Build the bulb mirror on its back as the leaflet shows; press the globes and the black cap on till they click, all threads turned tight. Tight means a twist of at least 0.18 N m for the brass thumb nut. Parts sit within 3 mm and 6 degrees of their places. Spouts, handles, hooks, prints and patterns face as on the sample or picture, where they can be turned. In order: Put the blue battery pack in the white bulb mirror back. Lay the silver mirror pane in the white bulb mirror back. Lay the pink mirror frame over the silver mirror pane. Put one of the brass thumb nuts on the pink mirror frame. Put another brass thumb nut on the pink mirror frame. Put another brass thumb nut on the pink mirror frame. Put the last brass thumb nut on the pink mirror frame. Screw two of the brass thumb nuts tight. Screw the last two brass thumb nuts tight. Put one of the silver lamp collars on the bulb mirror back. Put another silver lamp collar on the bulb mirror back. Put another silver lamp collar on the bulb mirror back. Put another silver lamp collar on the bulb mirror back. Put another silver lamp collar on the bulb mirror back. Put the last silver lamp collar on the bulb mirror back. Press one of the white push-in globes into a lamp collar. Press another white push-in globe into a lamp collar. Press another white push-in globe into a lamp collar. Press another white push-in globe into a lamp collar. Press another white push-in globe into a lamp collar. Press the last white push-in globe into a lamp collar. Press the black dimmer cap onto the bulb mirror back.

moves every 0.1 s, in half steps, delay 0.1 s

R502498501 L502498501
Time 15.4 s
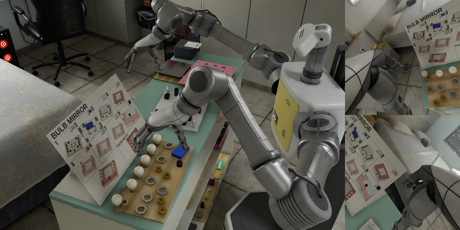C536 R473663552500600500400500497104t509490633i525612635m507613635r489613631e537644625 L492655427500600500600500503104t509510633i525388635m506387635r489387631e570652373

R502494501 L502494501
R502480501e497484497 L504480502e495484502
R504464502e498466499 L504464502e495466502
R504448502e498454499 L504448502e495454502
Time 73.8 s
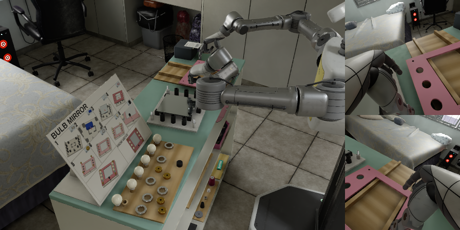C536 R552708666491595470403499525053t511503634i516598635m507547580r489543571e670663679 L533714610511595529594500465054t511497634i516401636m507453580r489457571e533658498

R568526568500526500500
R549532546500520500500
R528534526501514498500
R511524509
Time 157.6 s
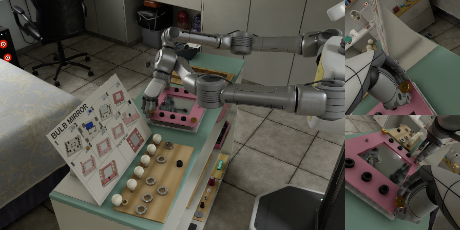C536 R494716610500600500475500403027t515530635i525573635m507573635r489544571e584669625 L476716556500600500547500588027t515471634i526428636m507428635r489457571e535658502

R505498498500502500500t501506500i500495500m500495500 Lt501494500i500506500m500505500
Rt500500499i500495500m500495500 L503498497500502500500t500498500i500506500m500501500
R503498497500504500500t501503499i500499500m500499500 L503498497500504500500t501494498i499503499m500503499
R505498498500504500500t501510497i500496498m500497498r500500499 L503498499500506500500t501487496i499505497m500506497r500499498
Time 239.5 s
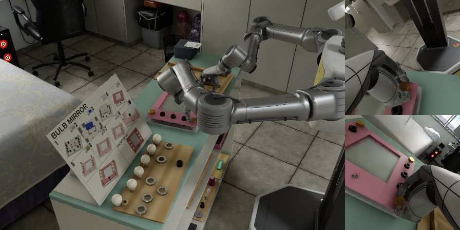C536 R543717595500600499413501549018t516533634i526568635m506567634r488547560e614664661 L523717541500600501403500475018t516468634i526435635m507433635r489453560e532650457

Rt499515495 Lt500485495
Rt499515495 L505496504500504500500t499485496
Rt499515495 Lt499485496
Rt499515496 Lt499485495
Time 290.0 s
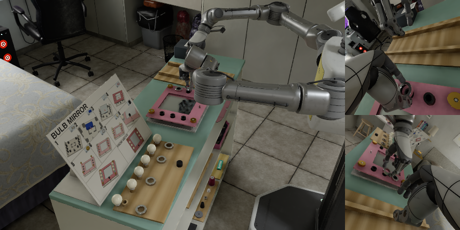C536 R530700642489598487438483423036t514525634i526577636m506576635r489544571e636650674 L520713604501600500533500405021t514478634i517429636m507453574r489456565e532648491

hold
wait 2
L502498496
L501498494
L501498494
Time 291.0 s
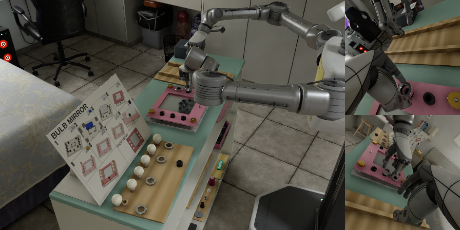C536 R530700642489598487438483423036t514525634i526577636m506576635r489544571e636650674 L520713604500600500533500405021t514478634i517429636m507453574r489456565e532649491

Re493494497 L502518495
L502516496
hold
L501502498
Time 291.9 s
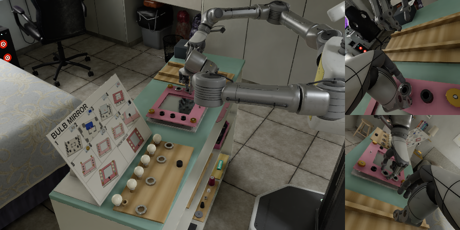C536 R530700642489598487438483423036t514525634i526577636m506576635r489544571e636649674 L520717603500600500532500405021t514478634i516429636m507453574r489456565e532650491

hold
Lt500501500i500499500
L501496498i500499500
L501478494t500503500i500497500
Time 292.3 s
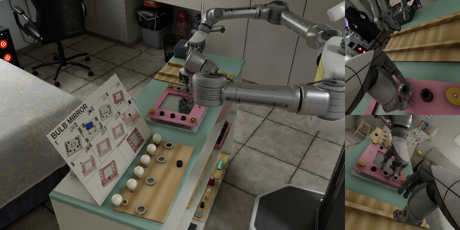C536 R530700642489598487438483423036t514525634i526577636m506576635r489544571e636649674 L520717603500600500531500405023t514480634i516428636m507453574r489456565e532650491

L498462484500498500500t499505500i500491500m500500502r500500502
L489458451t499508500i500487500m500501503r500501504
L480466418500498500500t499507500i500488500m500501504r500501504
L474476396m500500504r500501504
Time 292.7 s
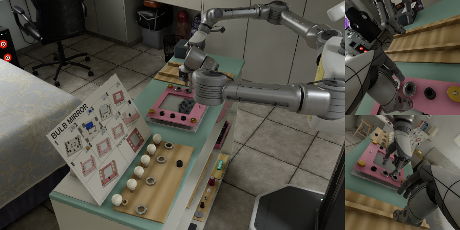C536 R530700642489598487438482423036t514525634i526577636m506576635r489544571e636649674 L519712599500600500532500405032t513485634i516420636m507453575r489456567e531646487

L473484389500498500500t500501500m500499503e501478402
L471488388t501498500m500499502
L471490390
L471492388499498497500t501497500
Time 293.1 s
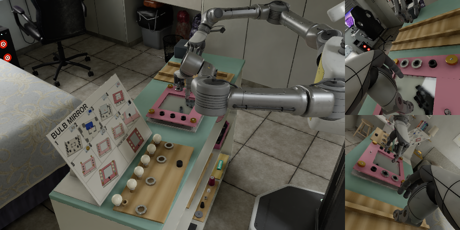C536 R530700642489598487438483423036t514525634i526577636m506576635r489544571e636649674 L513708578499600500534501406039t512488634i517413636m507453579r489457571e531642466

L471494388m500500501
L471494388t500499500e524482417
L471494388e529482416
L473496389500498500500e532480424
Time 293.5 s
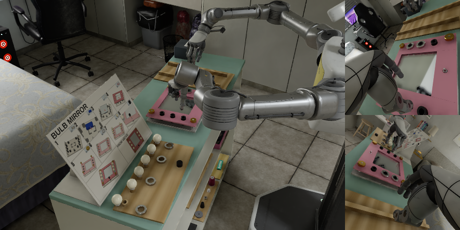C536 R530700642489598487438482423036t514525634i526577636m506576635r489544571e636649674 L506706555500600500534500406036t513486634i517413636m507453580r489457571e536639446

L473498389e535484428
L472498391498498499500
L471498390498498499500
L471498390
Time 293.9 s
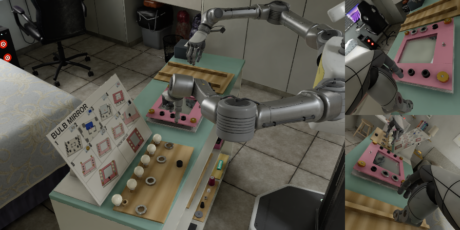C536 R530700642489598487438483423036t514525634i526577636m506576635r489544571e636649674 L500706532500600501535501406037t513486634i517413636m507453580r489457571e544636429

L472498391
L472500391498498499500
L472502391
L472502391e535494461
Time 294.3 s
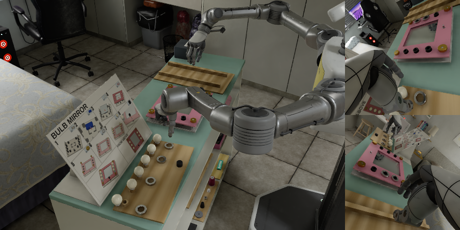C536 R530700642489598487438483423036t514525634i526577636m506576635r489544571e636649673 L494706509500600500536500407037t513486634i517413636m507453580r489457571e552634416

L472502391500498500500e530496467
L472502393e528498471
L472504391498498499500e524502476
L472506391e520504480
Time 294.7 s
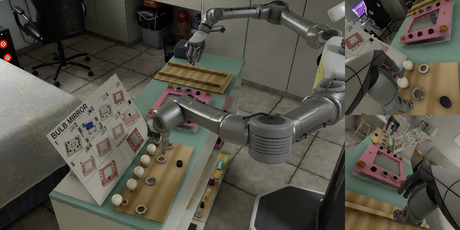C536 R530700642489598487438483423036t514525634i526577636m506576635r489544571e636649673 L488707486500600501538501407037t513486634i517413636m507453580r489457571e560633407

L472506391
L473508394499498502500
L473510394
L473512394498498499500
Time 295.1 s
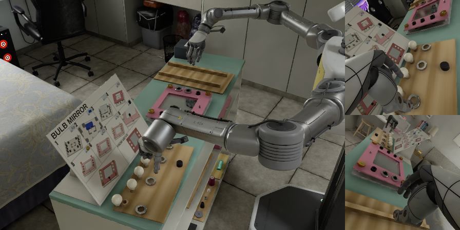C536 R530700642489598487438483423036t514525634i526577636m506576635r489544571e636649673 L482708466500600501538501408037t513486634i517413636m507453580r489457571e565634403

L473516394
L473520400e487518509
L477524411499498502500
L485528436
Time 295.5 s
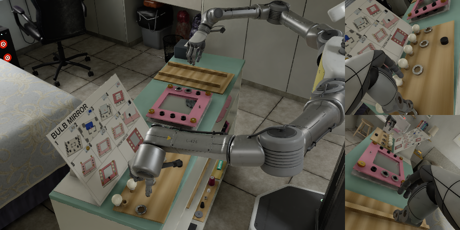C536 R530700642489598487438483423036t514525634i526577636m506576635r489544571e636649673 L476713441500600501539500408037t513486634i517413636m507453580r489457571e565638402

L494530460
L498518484
hold
L502498501
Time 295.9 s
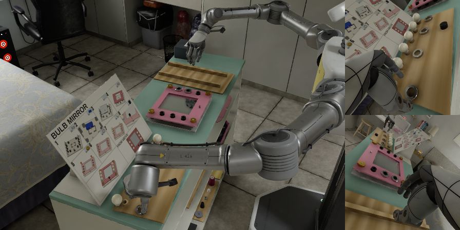C536 R529700642489598487438483423036t514525634i526577636m506576635r489544571e636649673 L473718432500600501540501408037t513486634i517413636m507453580r489457571e563641403

hold
Lt500501500i500501500
L503508499t501497500i500505500
L503518499502500501500
L504526500i500505500
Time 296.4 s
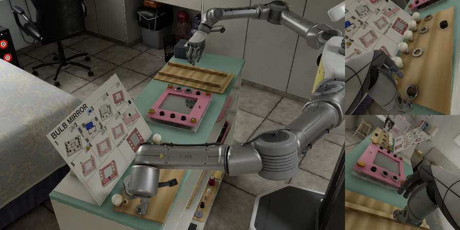C536 R530700642489598487438483423036t514525634i526577636m506576635r489544571e636649673 L473719431500600500540500408036t513486634i517414636m507453580r489457571e563642403

L504526502t501497500i500506500
L504522502i500506500
L504514502t501497500i500507500
Lt501496500i500507500
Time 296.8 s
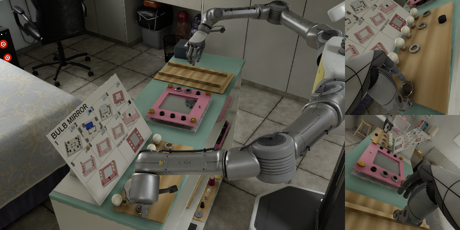C536 R529700642489598487438483423036t514525634i526577636m506576635r489544571e636649673 L473725431500600501540501408028t513482634i517422636m507453580r489457571e562645403

Lt501496500i500507500
L503502499t501495500i500508499
Lt501495500i500508499
Lt500498500i500505499
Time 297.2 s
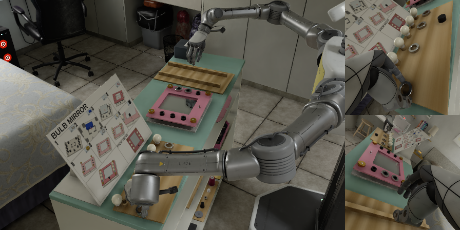C536 R530700642489598487438483423036t514525634i526577636m506576635r489544571e636649673 L473725432499600501540502408022t514478634i516427636m507453580r489457571e562645403

Lt500495499i501507498m500500498r500499498
Lt500495499m500500496r500500497
Lt500495499r500500497
L502498501t500495499m500500497r500500497
L506482507t500495499m500500497r500499497
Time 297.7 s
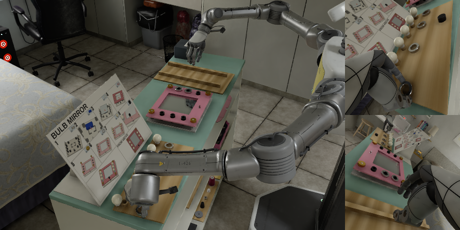C536 R530700642489598487438483423036t514525634i526577636m506576635r489544571e636649673 L473725432499600501540501408021t514477634i516428636m507453577r489457568e562645403

L509466519
L518456548
L529460577e511468496
L537468593500502500500e507470499
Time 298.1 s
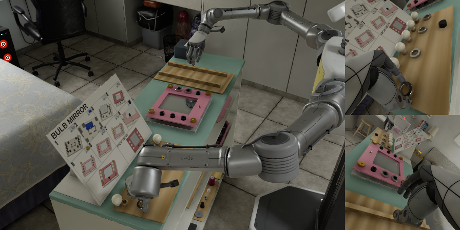C536 R529700642489599487438483423036t514525634i526577636m506576635r489544571e636649673 L474720436499600501540501408021t514478634i516429635m507453574r489456566e564642402

L539476603e504480500
L538480605e498482505
L538484605500502500500
L538484605
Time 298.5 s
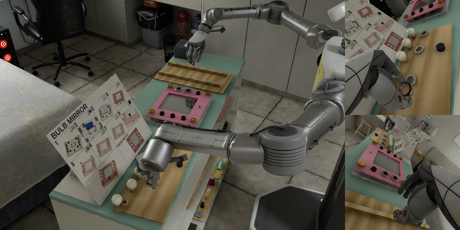C536 R530700642489598487438483423036t514525634i526577636m506576635r489544571e636649673 L482715457500600501539501408021t514478634i516429635m507453574r489456566e566636401

L540488606502502501500
L540490606
L538490605503502499500
L539490603500502500500e469498530
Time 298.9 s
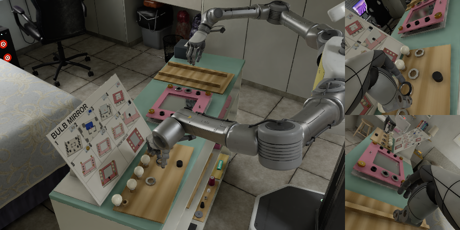C536 R530700642489598487438483423036t514525634i526577636m506576635r489544571e636649673 L489713476499600501538501408021t514478634i516429635m507453574r489456566e564634404

L538492605500502500500e464498536
L540492606e459502543
L538494605
L538494605502502501500
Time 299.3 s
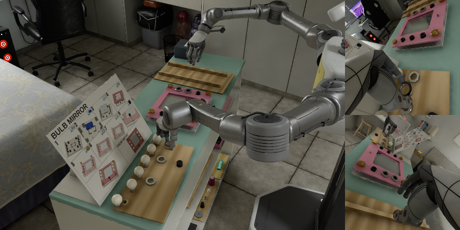C536 R530700642489598487438483423036t514525634i526577636m506576635r489544571e636649673 L497712500500600500537500407021t514478634i516429635m507453574r489456566e557634410

L539494603
L539494603500502500500
L539496603500502500500e453516565
L538496605e454514573
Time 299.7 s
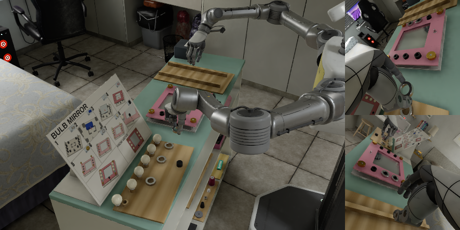C536 R530700642489598487438483423036t514525634i526577636m506576635r489544571e636649673 L505711522500600500536500407021t514478634i516429635m507453574r489456566e548637421

L538496605
L539496603502502501500
L539496603
L539498603
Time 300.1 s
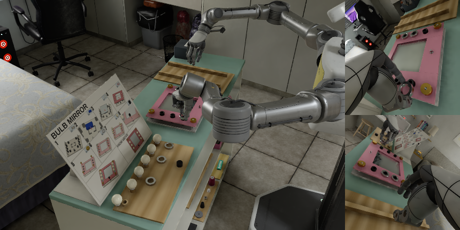C536 R530700642489598487438483423036t514525634i526577636m506576635r489544571e636649673 L512710545500600500535500406021t514478634i516429635m507453574r489456566e539640436

L539498603500502500500e468516595
L539500603e473516600
L537500602502502501500e479516600
L539500603
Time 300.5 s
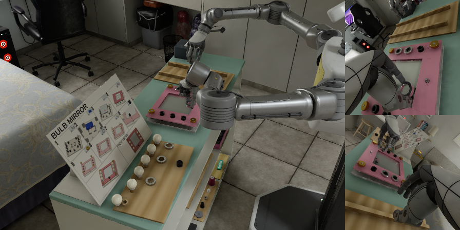C536 R530700642489598487438483423036t514525634i526577636m506576635r489544571e636649674 L520710566500600499534499406021t514478634i516429635m507453574r489456566e533643455

L538500601502502501500
L535502597
L533504587
L526508564e504510570
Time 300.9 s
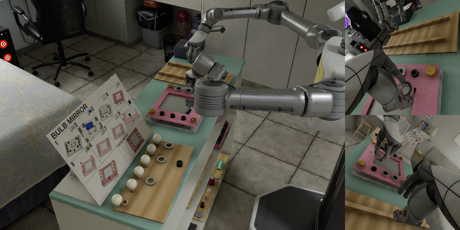C536 R530700642489598487438483423036t514525634i526577636m506576635r489544571e636649674 L528711588500600500533500405021t514478634i516429635m507453574r489456566e531647476

L516514538e503510543
Re493508497 L507510514e501514522
hold
L502500496500502500500
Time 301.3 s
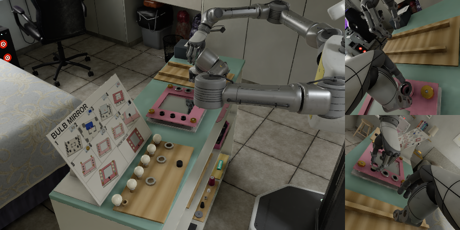C536 R530699642489598487438482423036t514525634i526577636m506576635r489544571e636648674 L531713598500600500533500405021t514478634i516429635m507453574r489456566e531649486

L501496498
hold
hold
hold
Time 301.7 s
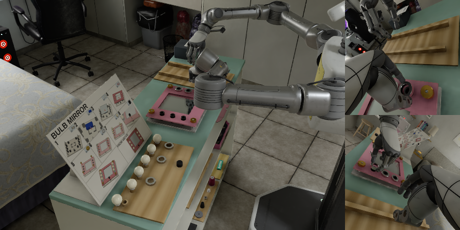C536 R530700642489598487438482423036t514525634i526577636m506576635r489544571e636649674 L531714598500600500532500405021t514478634i516429635m507453574r489456566e531649486

L501504498
L501510498
L501516498
L501516498
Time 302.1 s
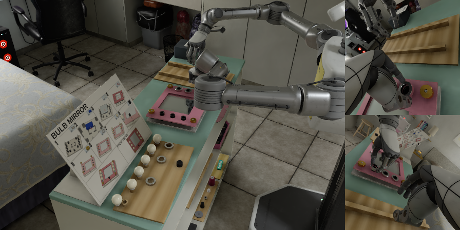C536 R530700642489598487438483423036t514525634i526577636m506576635r489544571e636649674 L531715599500600500532500405021t514478634i516429635m507453574r489456566e531650486

hold
hold
hold
Lt500497500i500503500
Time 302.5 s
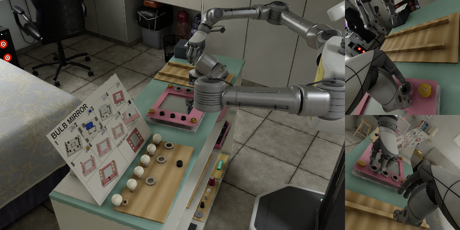C536 R530700642489598487438483423036t514525634i526577636m506576635r489544571e636649674 L531717599500600500532500405021t514478634i516429635m507453574r489456566e531652487

Lt500499500i500501500
Lt500501500i500499500
L502498496500502500500
Lt500501500i500499500
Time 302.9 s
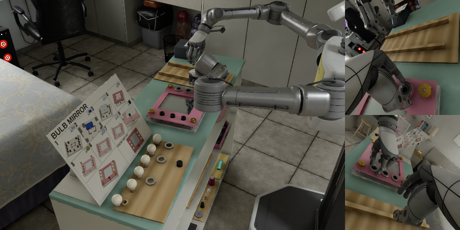C536 R530700642489598487438483423036t514525634i526577636m506576635r489544571e636649674 L531717599500600500532500405023t514479634i516428636m507453574r489456566e531652486

L500496496t500501500i500499500
L499480493500502500500t499505500i500495500
L495464482500504500500t499507500i500488500m500500502r500501503
L484462453500514500500t499508500i500487500m500501504r500501504
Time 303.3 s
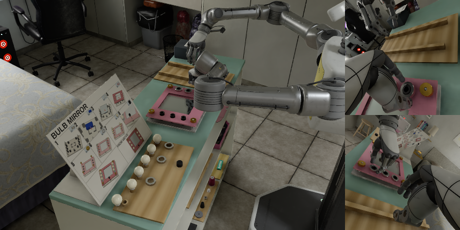C536 R530700642489598487438483423036t514525634i526577636m506576635r489544571e636649674 L531715598500600500530500405027t513482634i516425636m507453574r489456566e531651486

L474470422500522500500t499505500m499500505r500501504
L464480400500528500500t500501500r500500503e502460409
L460486394501530498500t500499500m500499502
L460490394501532498500t501498500m500500501
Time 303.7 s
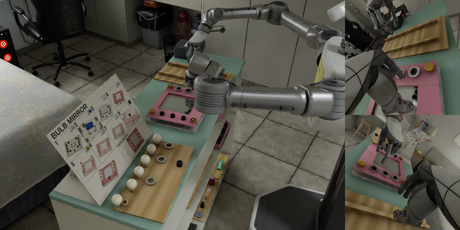C536 R530700642489598487438483423036t514525634i526577636m506576635r489544571e636649674 L525709582499600500514500401038t512487634i516413636m506453579r489457570e531643472

L460492394498532499500m500500501
L460496394498532499500
L461498392498532499500
L461502392498532499500
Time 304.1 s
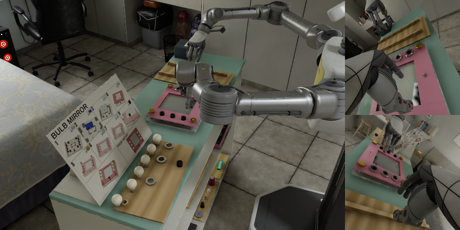C536 R530700642489598487438482423036t514525634i526577636m506576635r489544571e636649674 L516708561499600500492500400037t513486634i516413636m507453580r489457571e533639454

L460504394498532499500e515516447
L460506394498532499500
L460506394499532497500
L460510394499532497500
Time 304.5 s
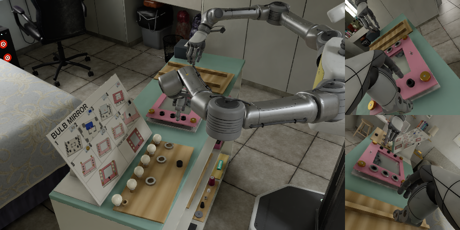C536 R530700642489598487438483423036t514525634i526577636m506576635r489544571e636650674 L508709539499600500469500405037t513486634i516413636m507453580r489457571e537642441

L462516395498532499500e509520475
L464522400498530499500e504518486
L467526413498528499500e500524496
L477534435498522499500e496524505
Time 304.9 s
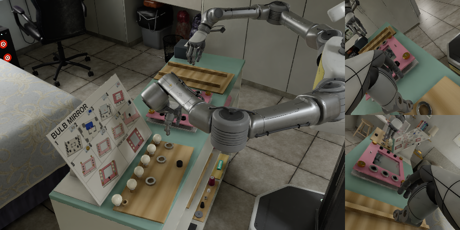C536 R530700642489598487438483423036t514525634i526577636m506576635r489544571e636649674 L499713518500600501450501414037t513486634i516413636m507453580r489457571e540646433

L486532458497516501500e493520510
L496522480497510501500
hold
hold
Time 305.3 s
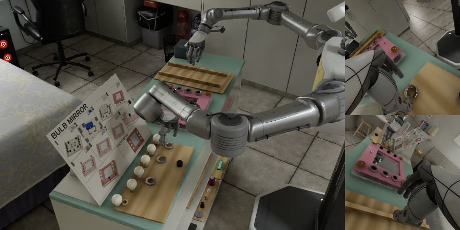C536 R529700642489598487438483423036t514525634i526577636m506576635r489544571e636650674 L496718511500600500441500419037t513486634i516413636m507453580r489457571e540650433

hold
hold
hold
L502498501
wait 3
L503510499503500499500t500499500i500503500
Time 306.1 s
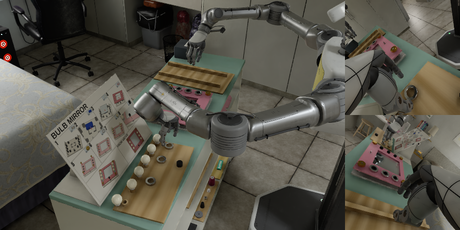C536 R530700642489598487438483423036t514525634i526577636m506576635r489544571e636650674 L497718511500600500441500419037t513486634i516413636m507453580r489457571e540650433

L501520498503500497500t501497500i500505500
L501528498i500505500
L501528498i500506500
L503522499t501497500i500506500
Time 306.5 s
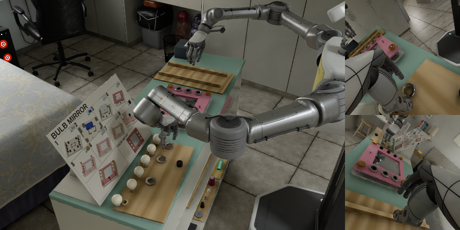C536 R530700642489598487438483423036t514525634i526577636m506576635r489544571e636650674 L496723511501600501441502419032t513483634i516418636m507453580r489457571e539653434

L503514499i500506500
L503506499t501497500i500506500
Lt501496500i500506500
Li500506500
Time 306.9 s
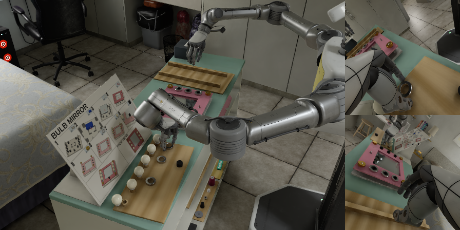C536 R530700642489598487438483423036t514525634i526577636m506576635r489544571e636649674 L496725511501600501441502419027t513482634i517424636m507453580r489457571e539654434

Lt501495500i500507499
Lt501495500i500508499
Li500505499
Li500505499m500500499
